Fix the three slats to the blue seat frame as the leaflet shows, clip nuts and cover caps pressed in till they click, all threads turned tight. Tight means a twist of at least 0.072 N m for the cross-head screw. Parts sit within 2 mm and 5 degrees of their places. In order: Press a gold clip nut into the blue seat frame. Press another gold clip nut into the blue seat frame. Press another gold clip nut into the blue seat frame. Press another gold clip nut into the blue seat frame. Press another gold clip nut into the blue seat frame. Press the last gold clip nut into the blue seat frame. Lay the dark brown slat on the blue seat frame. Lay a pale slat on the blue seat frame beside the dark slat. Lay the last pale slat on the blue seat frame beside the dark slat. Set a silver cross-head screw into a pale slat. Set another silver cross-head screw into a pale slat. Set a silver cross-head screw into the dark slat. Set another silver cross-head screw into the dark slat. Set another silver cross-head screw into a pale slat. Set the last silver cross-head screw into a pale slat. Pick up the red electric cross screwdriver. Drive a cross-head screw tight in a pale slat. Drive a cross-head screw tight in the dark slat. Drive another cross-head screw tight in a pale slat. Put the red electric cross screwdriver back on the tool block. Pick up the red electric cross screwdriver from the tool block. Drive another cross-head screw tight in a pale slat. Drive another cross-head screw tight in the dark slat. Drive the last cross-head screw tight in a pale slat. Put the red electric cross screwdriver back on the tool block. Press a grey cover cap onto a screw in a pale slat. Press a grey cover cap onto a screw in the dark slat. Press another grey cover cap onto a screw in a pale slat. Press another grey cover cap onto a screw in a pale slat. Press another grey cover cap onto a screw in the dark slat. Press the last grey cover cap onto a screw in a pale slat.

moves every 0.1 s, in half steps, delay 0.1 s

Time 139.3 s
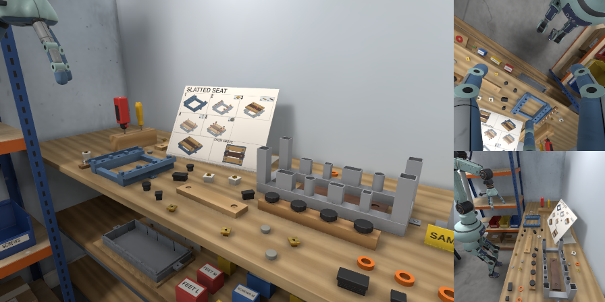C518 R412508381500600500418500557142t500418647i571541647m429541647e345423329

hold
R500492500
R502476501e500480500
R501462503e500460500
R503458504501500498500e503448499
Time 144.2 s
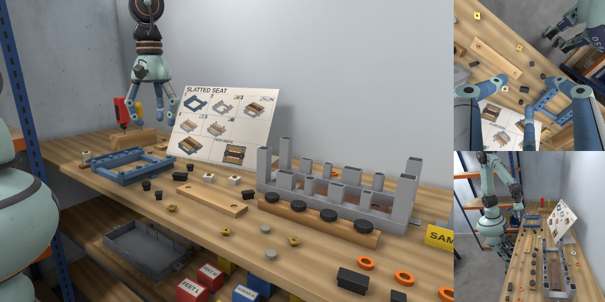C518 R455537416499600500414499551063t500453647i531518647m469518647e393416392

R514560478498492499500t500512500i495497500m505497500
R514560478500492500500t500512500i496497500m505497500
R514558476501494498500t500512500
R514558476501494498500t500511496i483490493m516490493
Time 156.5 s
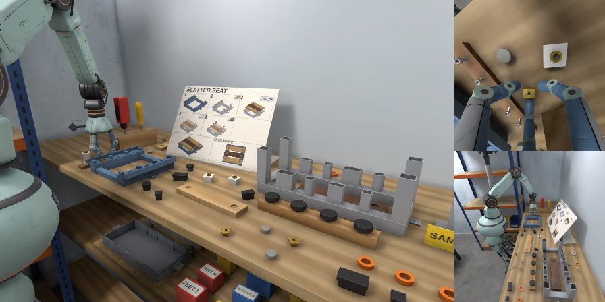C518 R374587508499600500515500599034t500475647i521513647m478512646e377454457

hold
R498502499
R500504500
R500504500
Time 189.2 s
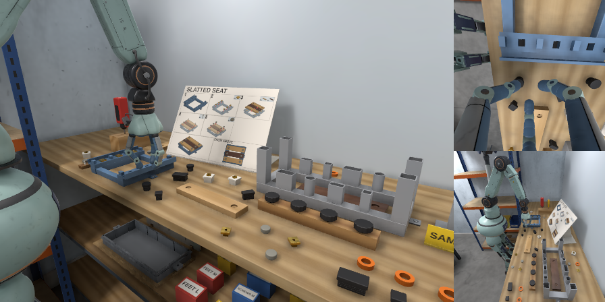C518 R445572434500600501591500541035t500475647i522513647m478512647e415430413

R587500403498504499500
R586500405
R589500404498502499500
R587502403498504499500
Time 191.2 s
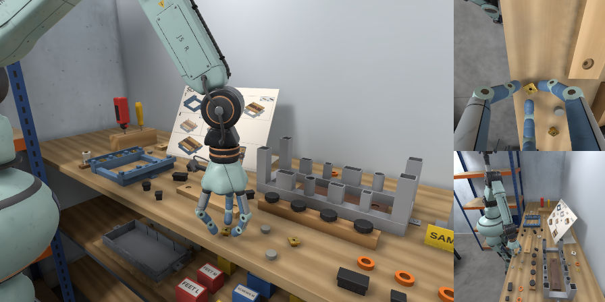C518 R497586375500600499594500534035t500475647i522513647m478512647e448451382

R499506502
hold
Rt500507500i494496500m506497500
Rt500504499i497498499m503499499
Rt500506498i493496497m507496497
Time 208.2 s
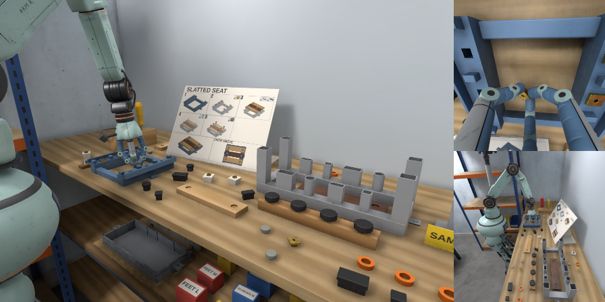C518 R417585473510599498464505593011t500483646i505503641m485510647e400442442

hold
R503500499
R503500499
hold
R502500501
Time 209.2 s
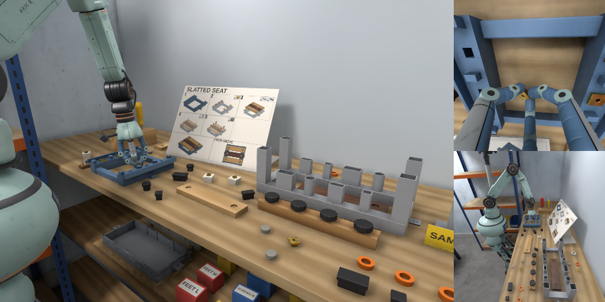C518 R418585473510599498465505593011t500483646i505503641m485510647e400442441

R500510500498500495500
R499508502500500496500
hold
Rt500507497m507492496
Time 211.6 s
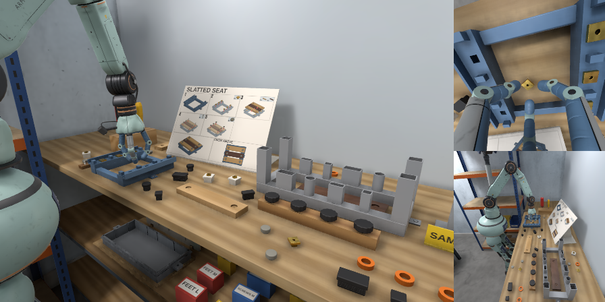C518 R419579473507600499487502599035t500475647i522512646m478513647e401439437

R506490501502528510500
R506492501501524507500
R503496499501514503500
hold
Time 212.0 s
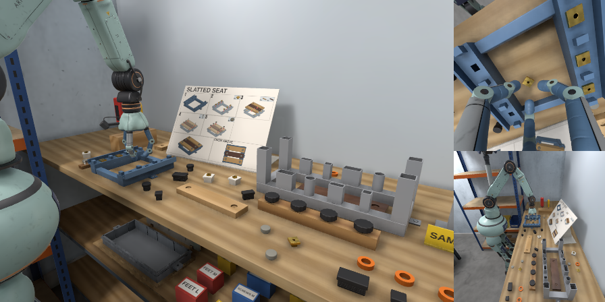C518 R421577473500600500508500600035t500475647i522512646m478513647e403438435

R500500500
hold
R500502500
R500516500
R502530501500498500500
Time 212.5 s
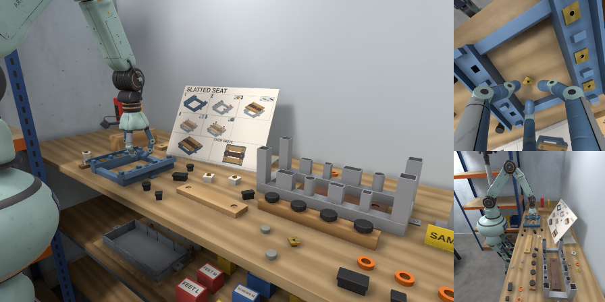C518 R421577473500600500510500600035t500475647i522512646m478513647e403439436

R504540502
R501540503500498500500
R501532503
R500520500
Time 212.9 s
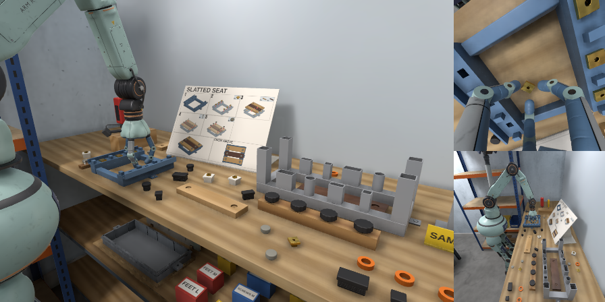C518 R421585473500600500509500600035t500475647i522512646m478513647e405443440

R501510498
hold
R500500500
Rt500506500i495497500m505497500
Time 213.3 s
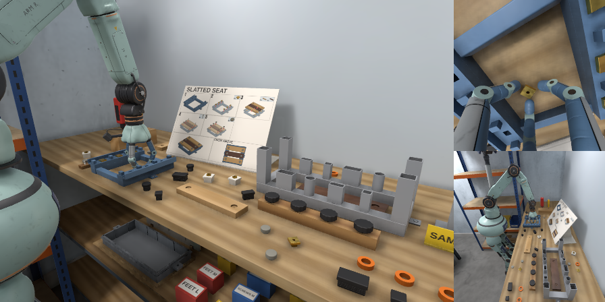C518 R421587473500600500508500600035t500475647i522512646m478513647e406445441

Rt500512500i490494500m511494500
Rt500505500i496498500m504497500
Rt500504498i494497497m507496497
Rt500506496i490495494m510494494
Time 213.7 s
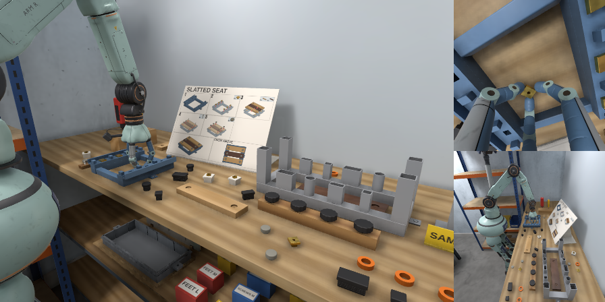C518 R421587473500600500508500600022t500482647i517509647m483510648e406445441

Rt500508496i489494494m512493494
Rm511494495
Ri490495496m511495495
hold
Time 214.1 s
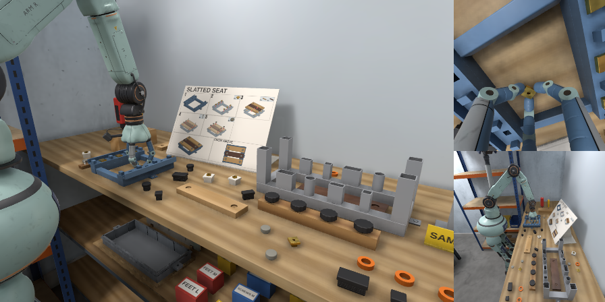C518 R421587473500600500508500600019t500483645i516508646m484508646e406445441

hold
hold
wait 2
R497500501
hold
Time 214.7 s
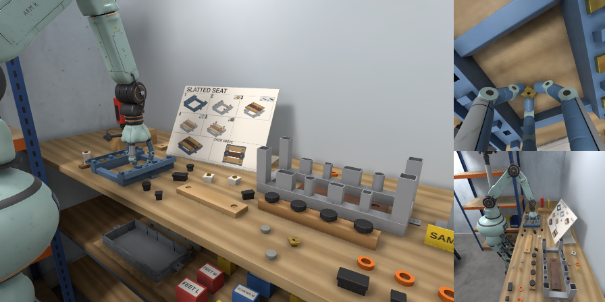C518 R421587474500600500508500600019t500483645i516508646m485509646e406445441

R500500500
hold
R500496500
R500482500
R500466500500504500500i489496495m511496495
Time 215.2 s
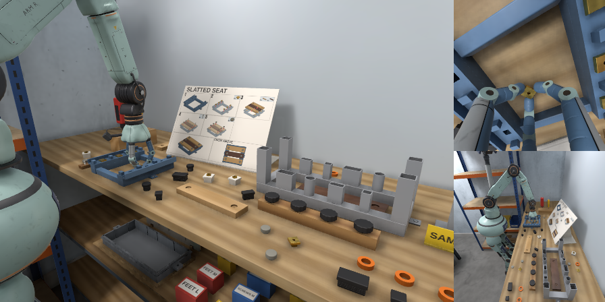C518 R421586474500600500508500600019t500483645i516508646m485509646e405444440

R507452499500520500500
R514448498500540500500
R523452498500562500500
R528464498500576500500
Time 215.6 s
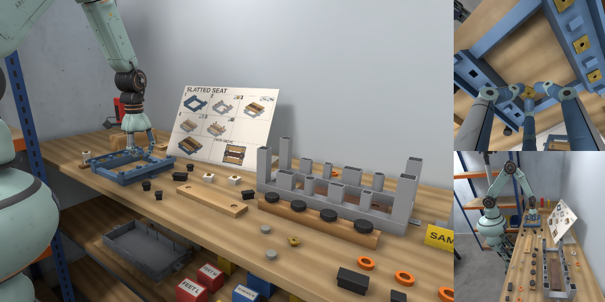C518 R423577473500600500529500596019t500483645i516508646m485509646e404439436

R528478498500584500500
R529486497500586500500
R530494497500588500500
R530498497500588500500
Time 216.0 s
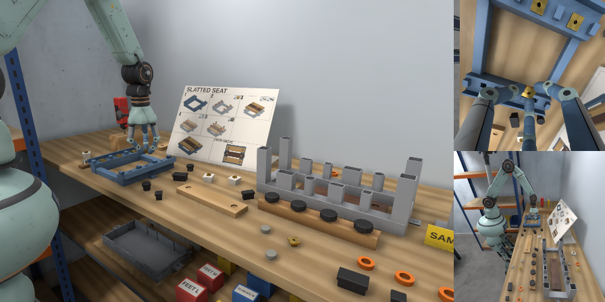C518 R429572473500600500580500560019t500483645i516508646m485509646e405436432

R530500497500588500500
R530500497500588500500
R532500498500588500500
R530500499498586499500
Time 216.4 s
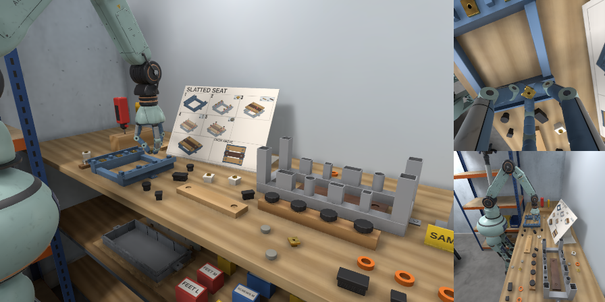C518 R436572472500600500600500499019t500483645i516508646m485509646e408437431

R526502497498580499500
R523506498501568498500
R516514499501550498500
R510518498500530500500
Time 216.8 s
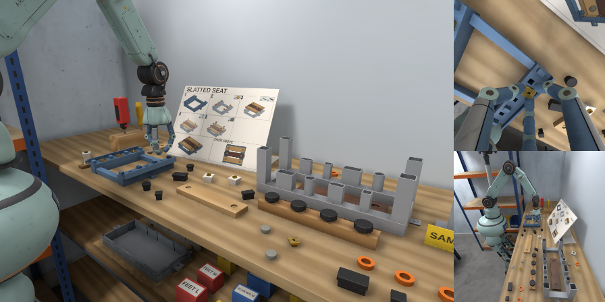C518 R442573472500600500583500444019t500483645i516508646m485509646e412439431

R504512500500514500500
Rt500505498i488496495
hold
hold
R499512502
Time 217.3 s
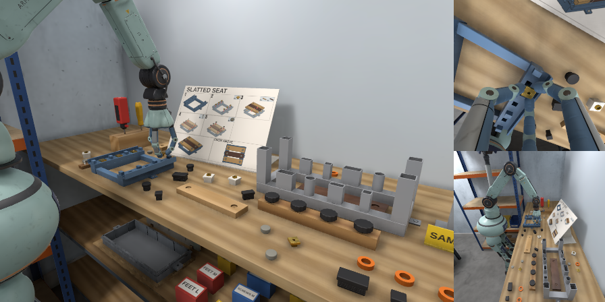C518 R442575472500600500579500439019t500483645i516508646m485509646e412440432

R499524502
R499524502
R501514503
R500508500
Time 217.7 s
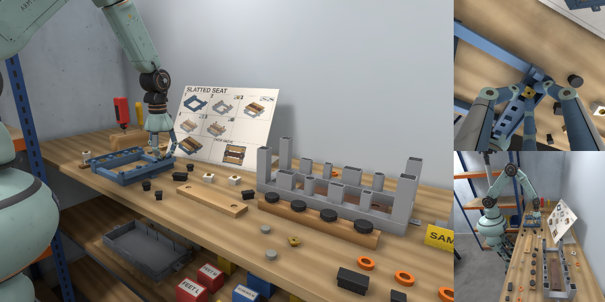C518 R442579472500600500579500439019t500483645i516508646m485509646e414443434

Rt500504498i491497496m509497496
Rt500501500i497499499m503499499
R500500500t500499500i501500500m499501500
Rt500497500i503502500m497502500
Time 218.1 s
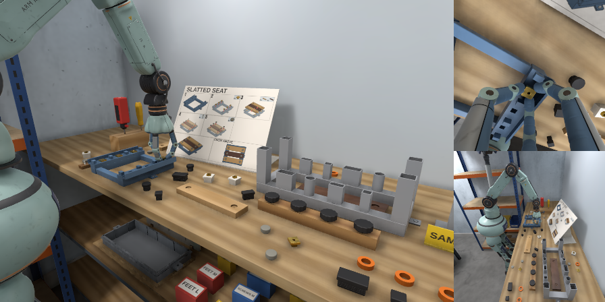C518 R442579472500600500579500439020t500483646i516508646m484509646e414443434

Rt500496500i504502500m497502500
hold
hold
hold
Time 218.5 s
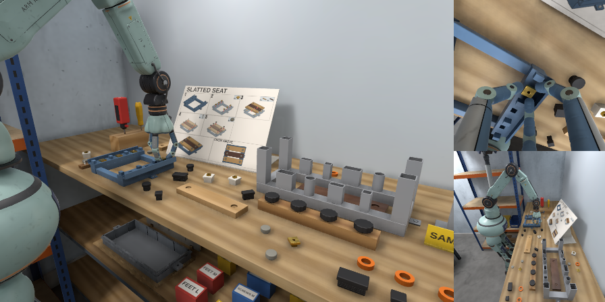C518 R442579472500600500579500439027t500479646i518510646m481511646e414443434

Ri503501501
Ri504501501
R500498500
R500496500i504500501
R500494500t500503501i498498501m504498500
R499488502
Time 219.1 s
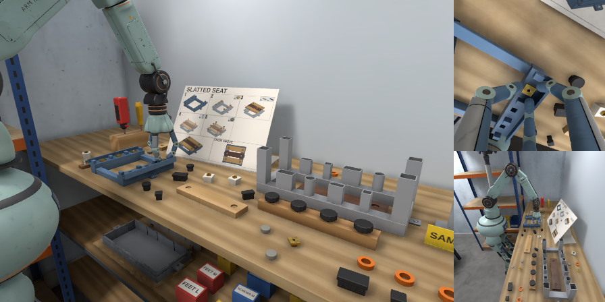C518 R442579472500600500579500439029t500478646i520511646m481511646e414443434

R499484502t500504500i496498500m504498500
R500488500t500505500i495498500m504498500
R500494500t500502499i497499499m501499499
Rt500504498i493497497m506497497
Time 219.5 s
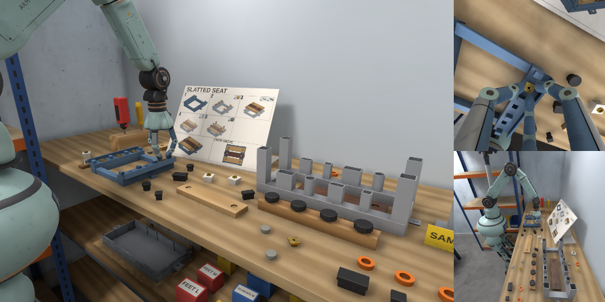C518 R442576472500600500579500439018t500484647i516509647m485509647e413441433

Rt500501499i498499499m502499499
Rt500504499i495497498m505497498
R500502500t500506498i493495497m507496497
Rt500507497i492495495m508495496
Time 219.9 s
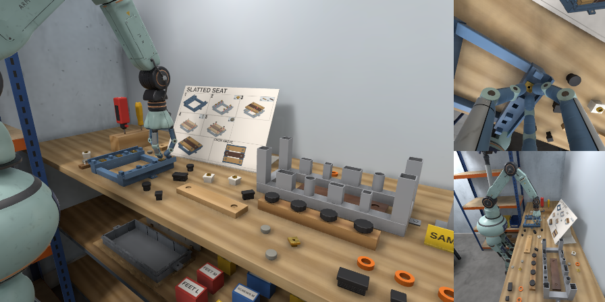C518 R442576472500600500579500439012t500486645i512507645m489507645e413441433

R500504500t500496502i504502502m495502503
R500506500t500497502i502501502m497501502
R500510500t500495503i506504504m494504504
R500512500t500501500i499500500m502499500
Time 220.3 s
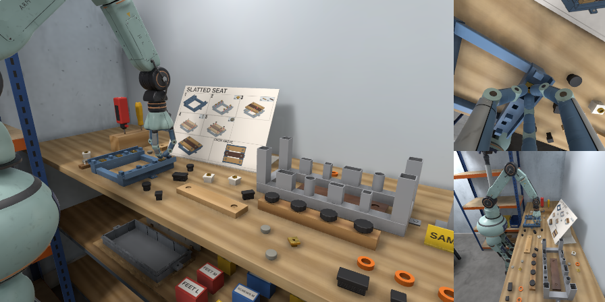C518 R442577472500600500579500439009t500487646i510506645m490505645e413442433

R500516500t500499500i502502501m498502501
R500516500i501501501
R500520500t500499501m498502501
hold
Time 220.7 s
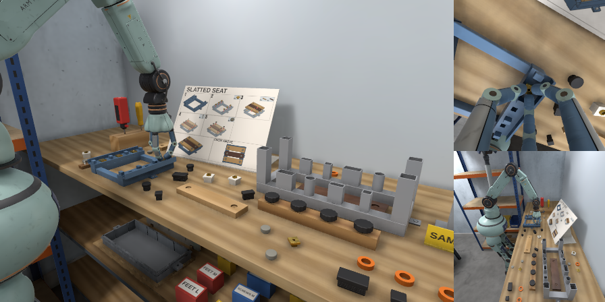C518 R442579472501600500579500439011t500486646i511506645m488506645e414443434

Rt500503499i498499500m503499500
Rt500507496i494497497m508497497
Rt500508496i492496496m510496496
hold
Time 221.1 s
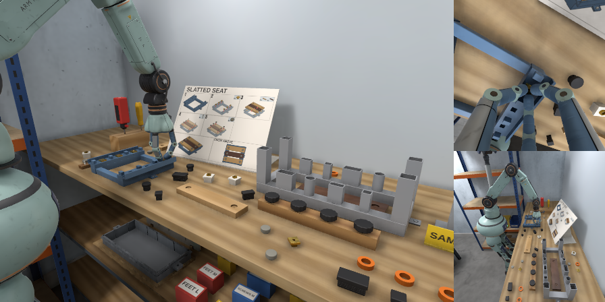C518 R442579472501600500579499439005t500489644i508504643m490505643e414443434

R500502500t500499500i501501500m501500500
R502490501t500488502i511506503m490506503
R507476508t500482503i517510504m483510504
R515466519t500484502i516509503m484509503
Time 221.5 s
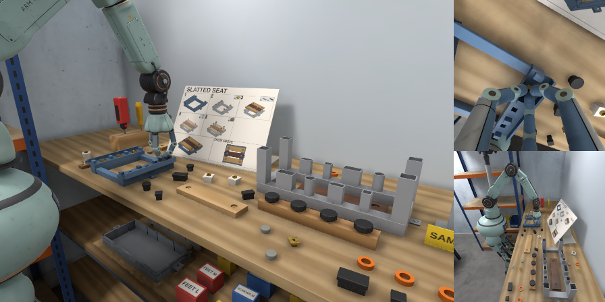C518 R442577473500600500579500439019t500481645i514508645m486508645e413442433

R528460537i510506502
R539456551
R536462545
R526474533
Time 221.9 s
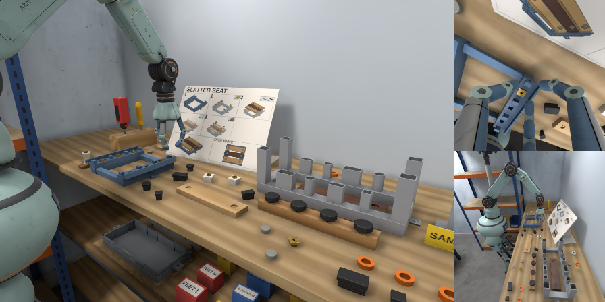C518 R449569481500600500579500439040t500472646i524513647m476514646e413442433

R513488518
hold
hold
hold
B500499500
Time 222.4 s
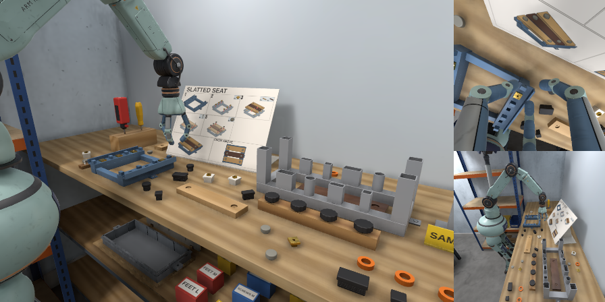C518 R451567484500600500579500439040t500472646i524514647m476514646e414443434

B500496500
B500491500
B500486500
B500482500
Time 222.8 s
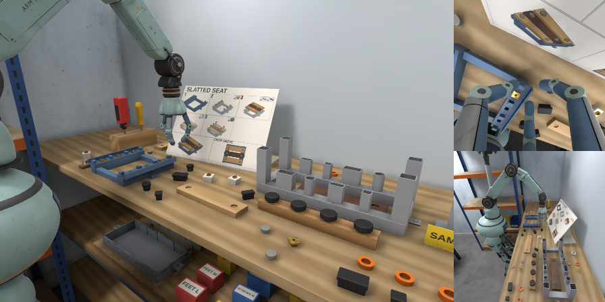C518 R453567483500600500579500439040t500472646i524514647m476514646e415443433

B500478501
B500474501
B500471501
B500468500
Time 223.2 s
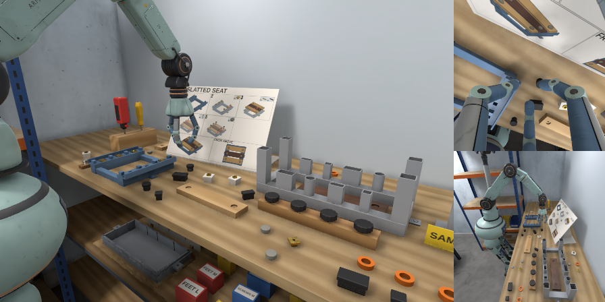C518 R460567476500600500579500439040t500472646i524514647m476514646e422443427

B501466500
B501464501
B500463501
B500462501
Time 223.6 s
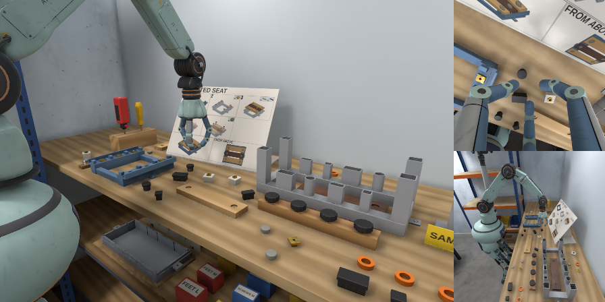C518 R474567466500600500579500439040t500472646i524514647m476514646e437443416

B500462500
B500463500
B500464501
B500466501
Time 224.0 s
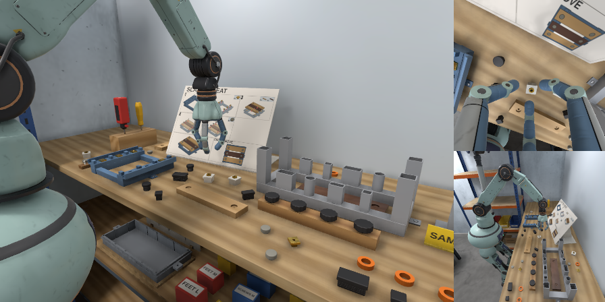C518 R485567457500600500579500439040t500472646i524514647m476514646e446443408

B500468501
B501471500
B501474500
B500478500
